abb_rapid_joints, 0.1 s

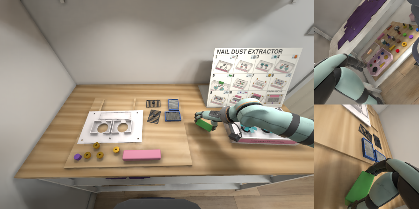R joints 46 76 -46 122 81 -55 18, 465 -219 838, 9 -6 -99, 61 79 0, 66, tips 13 0 105, 18 79 105, 4 79 105. L joints -37 25 -17 82 39 9 -22, 70 331 469, 0 0 -100, -100 0 0, 81, tips 13 10 103, 18 -89 104, 3 -89 105. Torso joints 193. Base. Head 0 38. Camera 175 0 1309, 66 0 -75, 0 -100 0
T_ROB_R: MoveAbsJ [45.8,76.3,-46.2,122.4,81.2,-55.0,18.4], vmax, fine, tool0;
T_ROB_R: g_MoveTo 66.4;
T_ROB_R: Set_thumb [12.6,-0.2,104.7];
T_ROB_R: Set_index [18.3,78.6,105.5];
T_ROB_R: Set_middle [3.8,79.1,105.4];
T_ROB_L: MoveAbsJ [-37.2,24.9,-16.9,82.1,39.3,8.8,-22.1], vmax, fine, tool0;
T_ROB_L: g_MoveTo 80.6;
T_ROB_L: Set_thumb [12.7,10.3,103.3];
T_ROB_L: Set_index [17.8,-89.0,104.3];
T_ROB_L: Set_middle [3.4,-89.5,105.3];
Set_torso [192.6];
Set_base [0.0,0.0,0.0];
Set_head [0.0,37.9];

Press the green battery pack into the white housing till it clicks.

T_ROB_R: MoveAbsJ [44.1,75.2,-46.1,127.7,66.5,-59.5,27.0], vmax, fine, tool0;
T_ROB_R: g_MoveTo 51.6;
T_ROB_R: Set_thumb [13.7,24.8,103.7];
T_ROB_R: Set_index [17.7,60.8,105.6];
T_ROB_R: Set_middle [3.8,69.4,105.1];
Set_base [-0.1,0.2,0.0];
